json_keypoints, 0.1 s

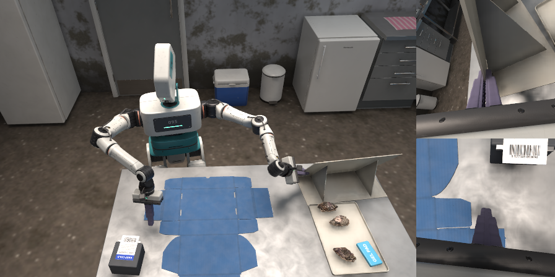R 625 -166 43, 30 -5 -95, -34 -94 -6, 0. L 509 636 93, -28 78 -56, 87 -5 -50, 3. Base. Camera 1539 -30 1333, -74 12 -66, 17 98 -2
{"right": {"points": [588.4, -160.0, 157.0, 628.3, -156.2, 43.5, 621.4, -174.9, 42.2]}, "left": {"points": [542.5, 542.4, 160.0, 519.0, 635.9, 87.6, 499.3, 636.9, 99.0]}, "base": [0.0, 0.0, 0.000]}

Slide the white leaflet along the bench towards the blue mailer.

{"right": {"points": [588.6, -159.9, 156.9, 628.5, -156.1, 43.3, 621.6, -174.8, 42.0]}, "left": {"points": [535.9, 537.5, 159.2, 511.4, 630.9, 87.3, 494.1, 631.9, 97.3]}, "base": [-0.1, -0.1, 0.000]}
